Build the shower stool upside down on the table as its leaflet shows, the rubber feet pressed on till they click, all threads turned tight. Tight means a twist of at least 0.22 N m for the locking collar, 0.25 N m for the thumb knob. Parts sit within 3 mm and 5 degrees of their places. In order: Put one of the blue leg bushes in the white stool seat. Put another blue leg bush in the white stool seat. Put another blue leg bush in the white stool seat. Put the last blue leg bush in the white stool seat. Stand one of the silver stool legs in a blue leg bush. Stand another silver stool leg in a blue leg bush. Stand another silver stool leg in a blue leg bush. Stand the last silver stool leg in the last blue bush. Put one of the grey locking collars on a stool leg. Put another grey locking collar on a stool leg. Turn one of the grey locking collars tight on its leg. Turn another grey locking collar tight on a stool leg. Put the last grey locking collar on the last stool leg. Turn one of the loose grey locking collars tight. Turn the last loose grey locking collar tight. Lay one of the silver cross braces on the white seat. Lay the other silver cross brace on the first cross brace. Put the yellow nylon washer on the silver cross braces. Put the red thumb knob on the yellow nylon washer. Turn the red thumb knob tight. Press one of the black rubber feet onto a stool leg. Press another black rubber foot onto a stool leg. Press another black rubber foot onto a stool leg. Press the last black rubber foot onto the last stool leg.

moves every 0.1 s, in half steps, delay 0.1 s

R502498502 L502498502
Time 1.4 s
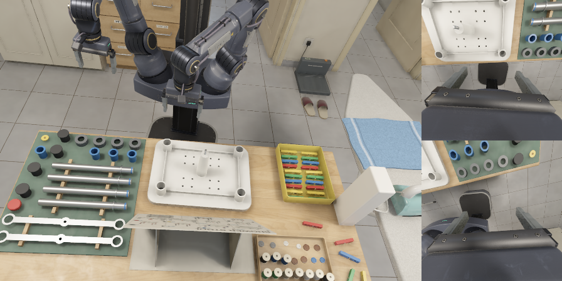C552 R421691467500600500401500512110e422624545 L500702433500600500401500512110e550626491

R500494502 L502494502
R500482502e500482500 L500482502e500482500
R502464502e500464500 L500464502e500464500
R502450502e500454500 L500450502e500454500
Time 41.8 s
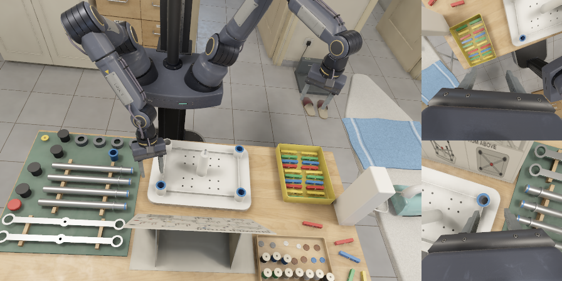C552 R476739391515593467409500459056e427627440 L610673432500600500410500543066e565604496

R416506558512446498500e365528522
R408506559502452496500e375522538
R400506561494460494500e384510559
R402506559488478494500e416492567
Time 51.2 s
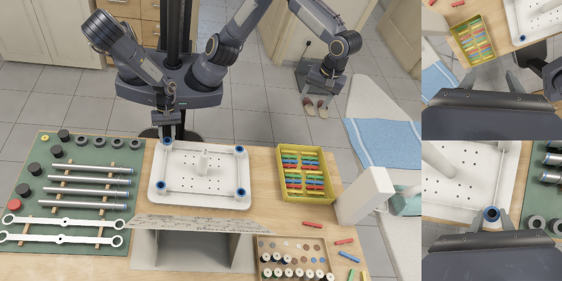C552 R488747433510591459403499475037e441630438 L610673432500600500410500543066e565604496

hold
hold
R498502502500500498519
hold
hold
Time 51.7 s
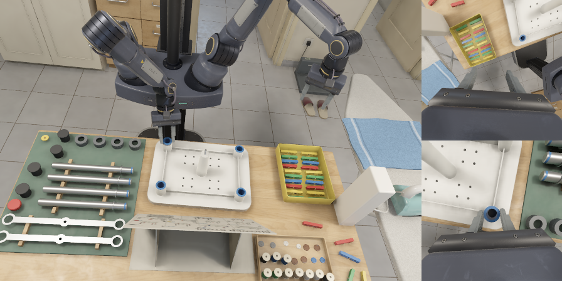C552 R488747433510591459403499476037e441630438 L610673432500600500410500543066e565604496

hold
hold
hold
hold
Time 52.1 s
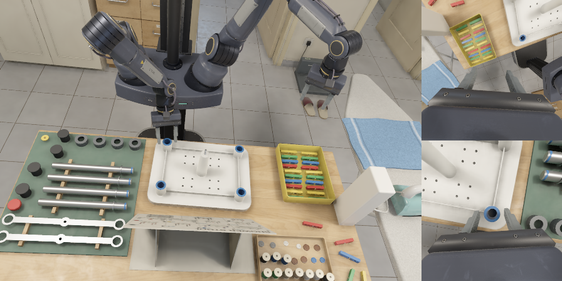C552 R488748433510591459403500476056e441631437 L610673432500600500410500543066e565604496

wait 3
R498474502
R496450500502504500500
R484452498512518504500
R466468491524532507487
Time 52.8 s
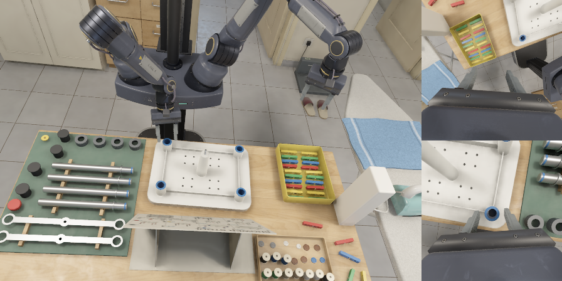C552 R487743433510591459403500476056e439626441 L610673432500600500410500543066e565604496

R441484478536542505500
R417494465542546503500
R401502459546550497500
R401504461546548493500
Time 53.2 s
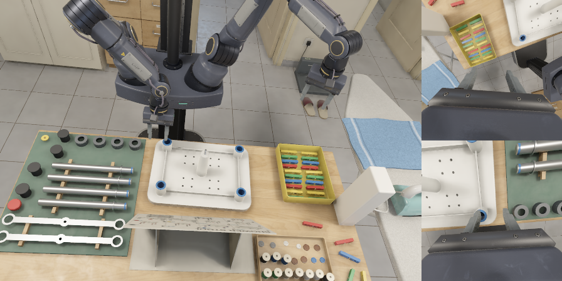C552 R476738428498598480400499504043e425622445 L610673432500600500410500543066e565604496

R409504463544550487500
R425506466541550483500e404548497
R433508466537554481500e412550499
R441508468531556479500e424548504
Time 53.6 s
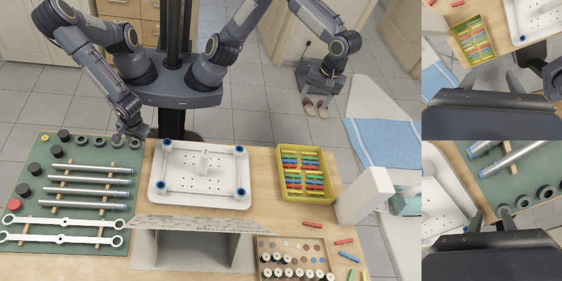C552 R458739420506599512408501539043e404630445 L610673432500600500410500543066e565604496

R451508470525558479500e434542510
R453508469525560477500
R457508467521560477500
R459508467519558477500
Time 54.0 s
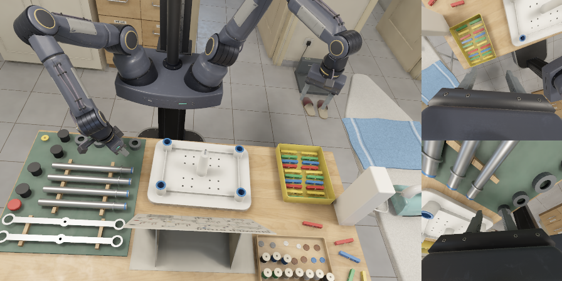C552 R446741414530592524433502574043e388639447 L610673432500600500410500543066e565604496

R463510469517556476500
R463512467513556474500
R469512471509548476500
R475512477507540478500
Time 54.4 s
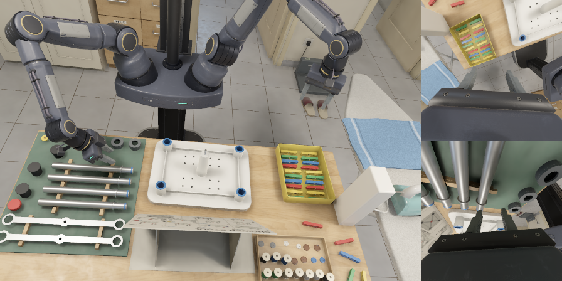C552 R438743406555582517469501595043e378647452 L610672432500600500410500543066e565604496

R484514484505532482500e461538521
R490516488502528484500
R496516494500518488500
R498514498500510494500
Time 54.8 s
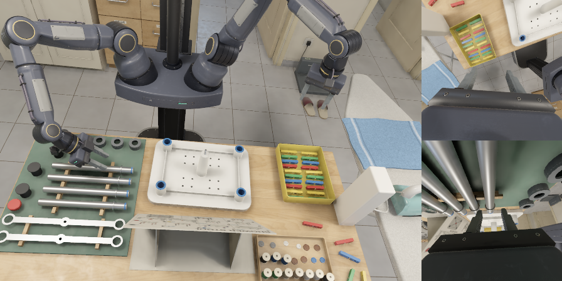C552 R434747402568573504494500600043e370655456 L610672432500600500410500543066e565604496

R500510500500504498500
hold
hold
hold
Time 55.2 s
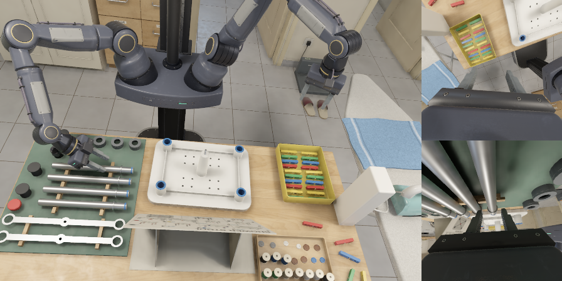C552 R434749402571571501499500600043e368658457 L610672432500600500410500543066e565604496

hold
hold
R502498504
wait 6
R500512502
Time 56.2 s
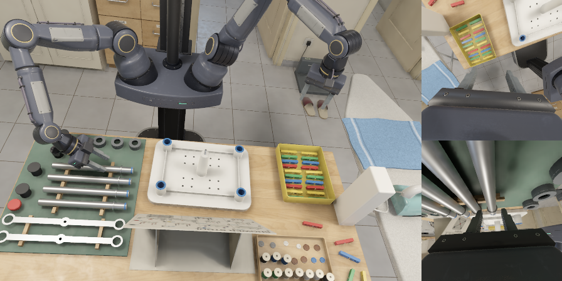C552 R434749402571571501499500600043e368658457 L610672432500600500410500543066e565604496

R500528502
R500534502
R502532502
R502530502
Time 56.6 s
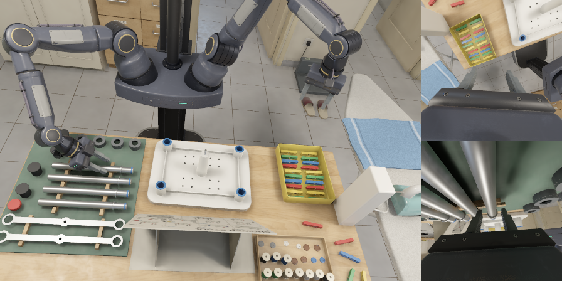C552 R434754402571571501499499600043e368661455 L610672432500600500410500543066e565604496

R500524502
R498514502
hold
hold
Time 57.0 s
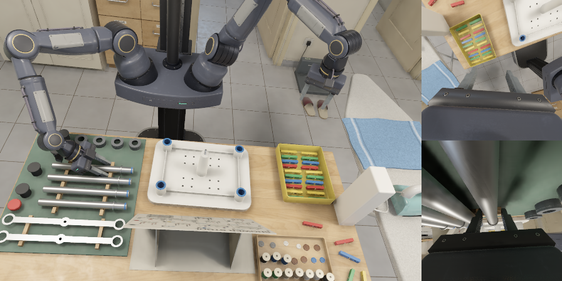C552 R434759402571571501499500600043e368665454 L610672432500600500410500543066e565604496

R502498502498500500467
hold
R500498502500500500500
hold
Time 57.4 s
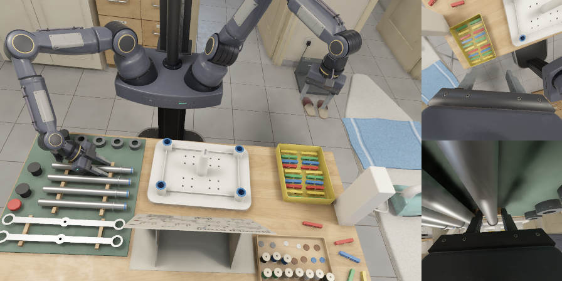C552 R434759402571571501499500600043e368665454 L610672432500600500410500543066e565604496

hold
hold
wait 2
R500470502
R502444502500496502500
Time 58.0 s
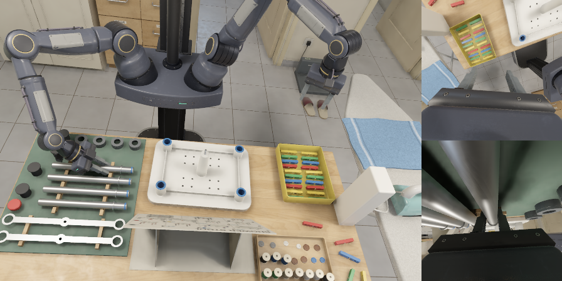C552 R434759402571571501499500600024e368665454 L610672432500600500410500543066e565604496

R514438500498482510500e522448495
R532448499493468518500
R564454490483460526500
R597458481471456531500
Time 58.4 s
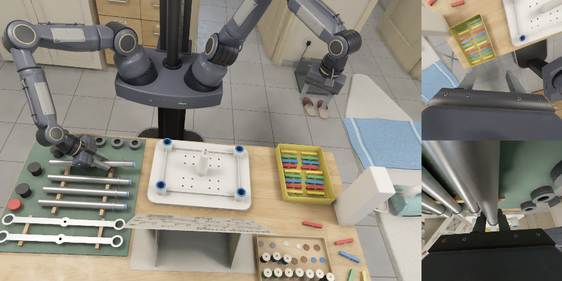C552 R437748402565575507487502599024e372655453 L610672432500600500410500543066e565604496

R615464473461460531500
R623466470453464527500e605442459
R627468468449464524500e611446467
R625466468449464522500e623446476
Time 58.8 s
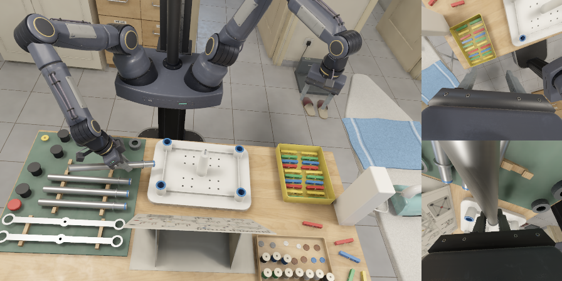C552 R460740396545589503457519588024e392641443 L610673432500600500410500543066e565604496

R629466470451460525500e635450482
R625468474453458527500e636462490
R627466476457452529500e636474496
R621468480463452531500e628488500
